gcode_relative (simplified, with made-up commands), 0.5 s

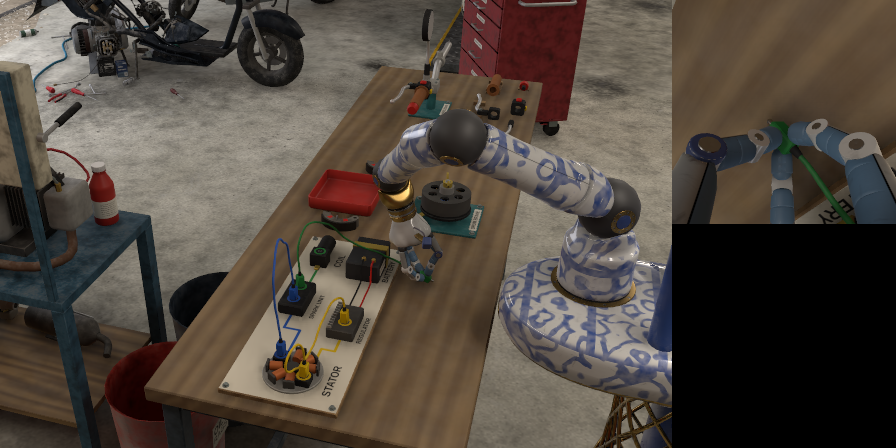R 409 -94 866, -32 -4 -95, 93 14 -33, 10, tips 0 -11 144, 13 5 145, -13 5 145. Base. Camera 189 1355 1857, 24 -82 -51, -96 -28 0

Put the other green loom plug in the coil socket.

G91 G1 X0.1 Y0.0 Z13.8 A0.0 B0.0 C0.0 S0.0
M100 (thumb) 0.0 -0.9 1.1
M100 (index) -1.4 1.7 0.6
M100 (middle) -0.2 1.0 0.4
